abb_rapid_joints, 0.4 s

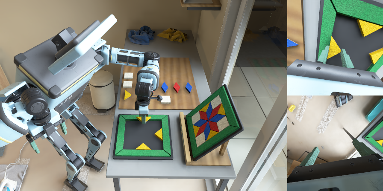R joints 149 72 -77 129 -57 113 -103, 332 -317 251, 0 0 -100, 20 98 0, 110. L joints 113 33 -79 107 84 -99 -76, 487 125 49, 0 1 -100, 51 -86 -1, 38. Torso joints 328. Base. Camera 927 -615 988, -38 64 -67, 86 51 0
T_ROB_R: MoveAbsJ [149.0,71.6,-77.2,129.1,-57.4,112.6,-103.3], vmax, fine, tool0;
T_ROB_R: g_MoveTo 110.0;
T_ROB_L: MoveAbsJ [112.8,32.6,-78.7,107.0,83.9,-98.5,-76.2], vmax, fine, tool0;
T_ROB_L: g_MoveTo 38.2;
Set_torso [327.8];
Set_base [0.0,0.0,0.0];

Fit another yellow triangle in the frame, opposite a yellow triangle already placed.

T_ROB_L: MoveAbsJ [112.6,32.2,-78.8,106.8,83.5,-98.3,-76.5], vmax, fine, tool0;
T_ROB_L: g_MoveTo 32.3;
Set_base [-0.2,0.1,0.0];
